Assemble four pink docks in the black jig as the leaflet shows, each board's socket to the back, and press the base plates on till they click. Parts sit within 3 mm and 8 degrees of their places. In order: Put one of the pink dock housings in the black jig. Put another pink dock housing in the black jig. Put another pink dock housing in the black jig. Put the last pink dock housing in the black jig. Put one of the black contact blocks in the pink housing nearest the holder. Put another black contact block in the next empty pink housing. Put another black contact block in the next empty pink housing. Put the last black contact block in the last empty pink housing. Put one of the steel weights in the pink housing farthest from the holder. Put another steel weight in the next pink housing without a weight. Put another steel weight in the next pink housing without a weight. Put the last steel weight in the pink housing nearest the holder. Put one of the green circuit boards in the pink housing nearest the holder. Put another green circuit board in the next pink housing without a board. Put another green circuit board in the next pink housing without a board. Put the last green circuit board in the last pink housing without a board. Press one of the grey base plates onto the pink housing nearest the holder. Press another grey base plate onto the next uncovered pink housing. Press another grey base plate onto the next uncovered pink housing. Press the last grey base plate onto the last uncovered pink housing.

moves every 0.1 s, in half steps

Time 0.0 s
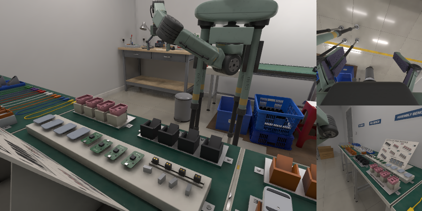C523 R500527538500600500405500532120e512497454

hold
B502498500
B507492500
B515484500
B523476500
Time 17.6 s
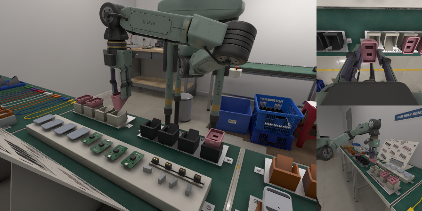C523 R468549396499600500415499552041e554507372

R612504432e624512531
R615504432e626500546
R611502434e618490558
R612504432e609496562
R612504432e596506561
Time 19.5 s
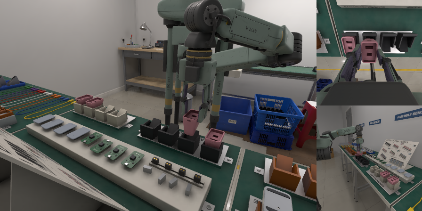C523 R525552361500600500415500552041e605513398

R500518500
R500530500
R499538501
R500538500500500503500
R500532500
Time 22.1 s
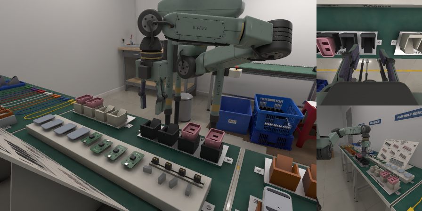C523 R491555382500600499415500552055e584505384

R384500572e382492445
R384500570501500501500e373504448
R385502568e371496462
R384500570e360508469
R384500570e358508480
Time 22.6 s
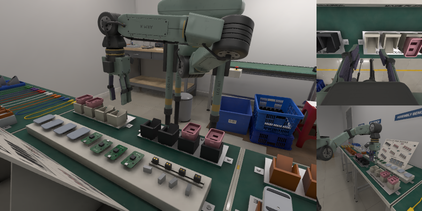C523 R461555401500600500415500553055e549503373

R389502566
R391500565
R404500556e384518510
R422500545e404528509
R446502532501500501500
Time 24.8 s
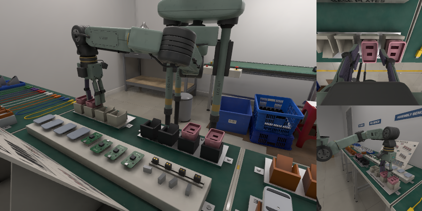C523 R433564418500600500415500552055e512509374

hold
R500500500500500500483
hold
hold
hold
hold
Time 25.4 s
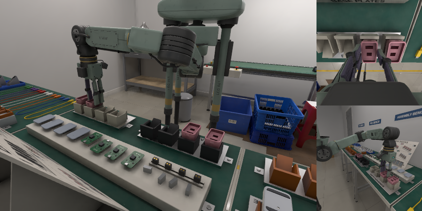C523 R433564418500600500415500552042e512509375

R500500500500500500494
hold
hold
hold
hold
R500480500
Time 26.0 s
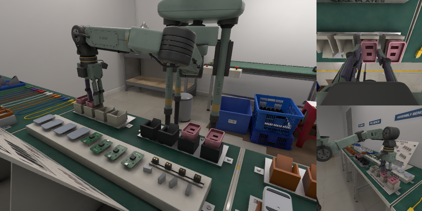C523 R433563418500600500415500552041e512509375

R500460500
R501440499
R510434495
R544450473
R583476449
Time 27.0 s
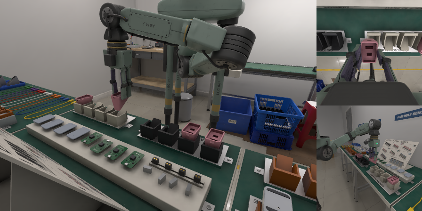C523 R468549396499600500415499552041e550509370

R612506432e633498530
R613504431e627504539
R613502431e624496552
R609504435e610500555
R602504439e594498557
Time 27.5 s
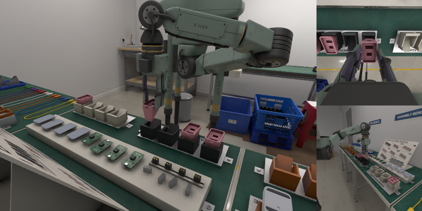C523 R498550378499600500415499552041e583510381

R583504449e571492552
R562502462e548494539
R539504476
R521506486
R510506493
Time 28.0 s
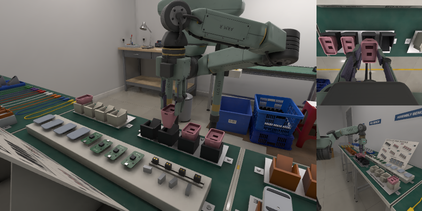C523 R510552370500600500415500553041e596510390

hold
hold
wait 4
R500508500
R500520500
R501532501
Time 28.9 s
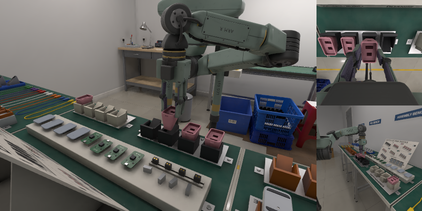C523 R510554370500600500415500552041e596512390

R500538503
R500536500
R500532500
R500524500
R500516500
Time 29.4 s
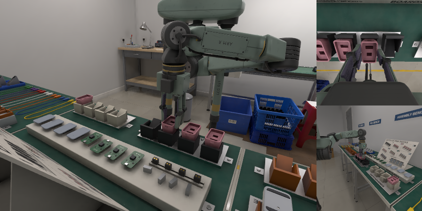C523 R510563370500600500415500552041e597516390

hold
R500502500
hold
hold
R500500500501500501514
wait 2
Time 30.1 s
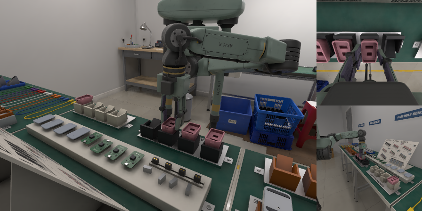C523 R510563370499600501415499552047e598517390

hold
hold
hold
R496490502
R493472505
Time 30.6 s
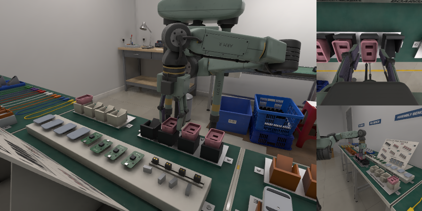C523 R510563370499600501415499552055e597517389

R470460518
R434462539
R403474557e421452459
R388490568e404450457
R385498571
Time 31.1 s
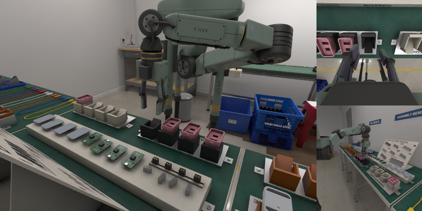C523 R492555381500600501415499552055e581506382

R385500571500500500500
R384500570e371498454
R385502568e367508461
R384502570e363504474
R388500568e361512486
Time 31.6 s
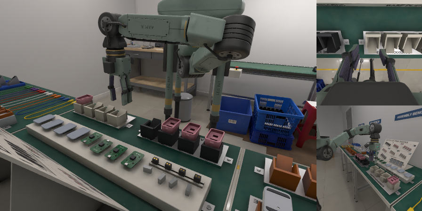C523 R461555400500600500415500552055e547503373

R387500569e360510498
R385502568
R388500565499500501500
R392500564
R404500556
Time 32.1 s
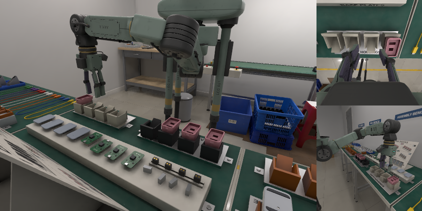C523 R431555419501600500415501552055e511502378

R424500544
R446500532
R467502518
R482500508
hold
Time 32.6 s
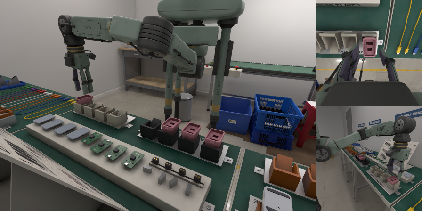C523 R418555427500600500415500552055e497503384

hold
hold
hold
hold
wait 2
R500510500
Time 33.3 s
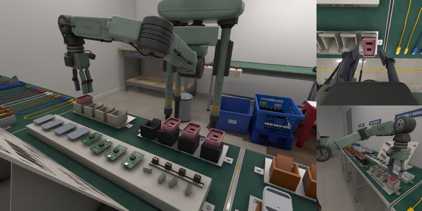C523 R418555427500600500415500552055e497503384

R500522500
R500532500
R500536500
R500526500
R503518500
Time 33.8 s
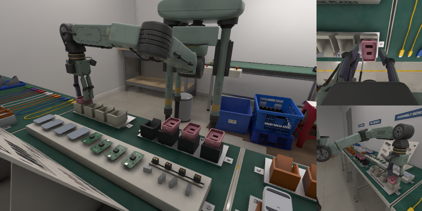C523 R418562427500600500415500552055e497506383

hold
R500504500
hold
R500500500500500500482
R500498500
hold
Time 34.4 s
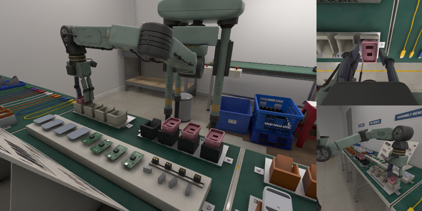C523 R418563427500600500415500552051e497506382

hold
hold
hold
hold
R500500500500500500495
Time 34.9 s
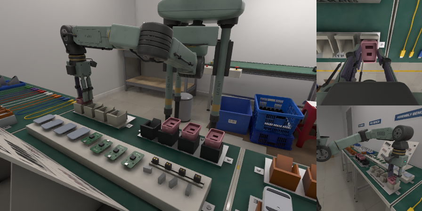C523 R418563427500600500415500552041e497506382

hold
hold
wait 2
R500482500
R500460500
R501440499
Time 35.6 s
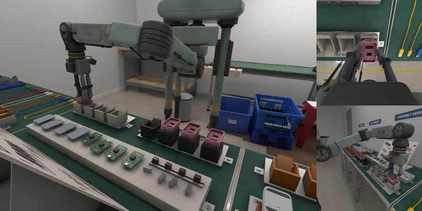C523 R418559427500600500415500552041e497505383

R510432495
R544450473
R582476450
R605494434
R609500435
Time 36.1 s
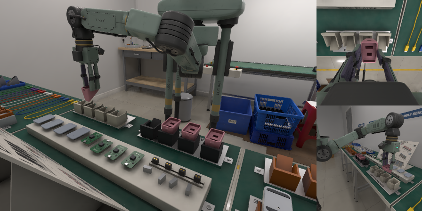C523 R433549417499600500415499552041e513501377

R611504434
R611504434
R612504432e627518487
R613504431e630520495
R613504431
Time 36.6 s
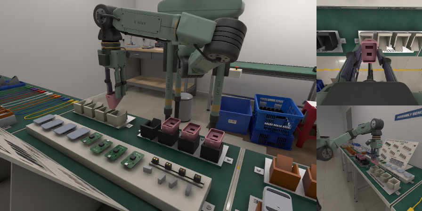C523 R462550399499600500415499552041e547505372

R612504432
R608504436e618522525
R602504439e612500541
R586504449e594498540
R565504459e563508529
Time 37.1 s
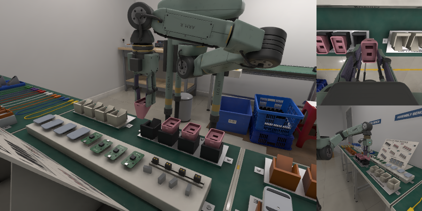C523 R490551383499600500415499552041e578510379

R540506474e537506518
R521506486e522494515
R508504494e510490510
hold
R500500500
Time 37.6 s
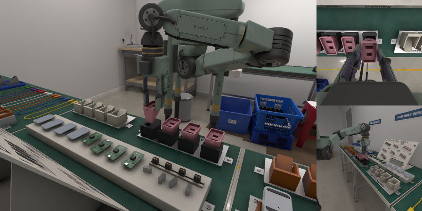C523 R495552379500600500415500552041e584510382

hold
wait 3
R500510500
R500520500
R500530500
R500538500501500501500
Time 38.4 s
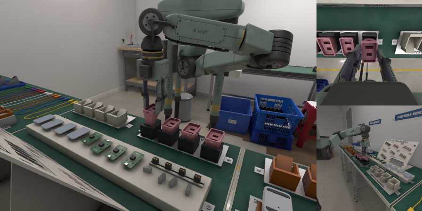C523 R495555379500600500415500552041e584512381

R501538501
R500532500
R500524500
R500516500
hold
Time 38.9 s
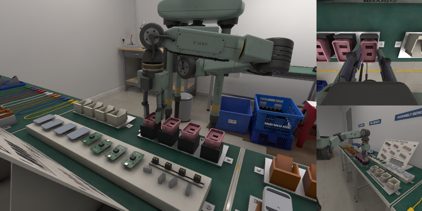C523 R495563379499600501415499553041e585516381

hold
R500500500500500500514
hold
hold
hold
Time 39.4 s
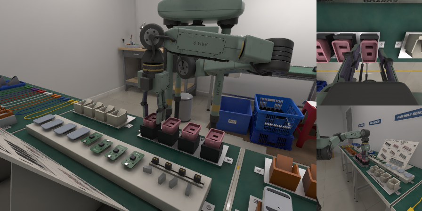C523 R495563379499600500415499553053e585516381

hold
hold
R500498500500500500465
R500484494
R502472483500494500500
R504472455500464500500
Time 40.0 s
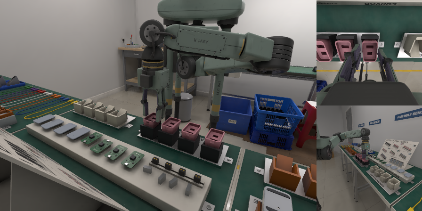C523 R495560378499600500414499551043e585515381

R504478428500434500500
R505488412500416500500
R506496408499408499500
R506500411499408499500
R505500412499408499500
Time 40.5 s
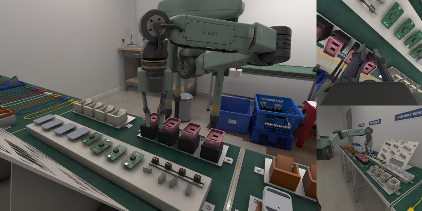C523 R497557356500600501402500480020e583508382

R506502411499406499500e476474497
R505504412499408499500e474478495
R504506422497420500500e476486494
R503512440499440501500
R503516462499462501500
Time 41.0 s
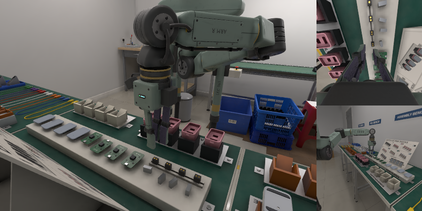C523 R498558335500600501442501419020e576504380

R501516482499482499500
hold
hold
R501500501499500501500
hold
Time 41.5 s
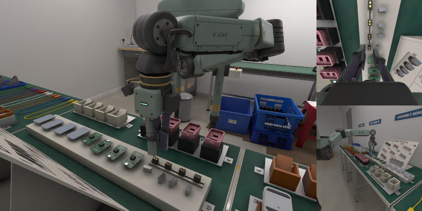C523 R498560333500600500449500414020e575504380

hold
hold
hold
R499508501
R499518501500502500500
R500526500
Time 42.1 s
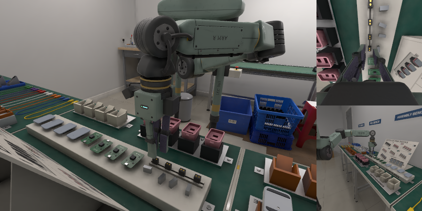C523 R498563333500600500448500415020e576505379

R499530499
R499524499
R500516500
hold
hold
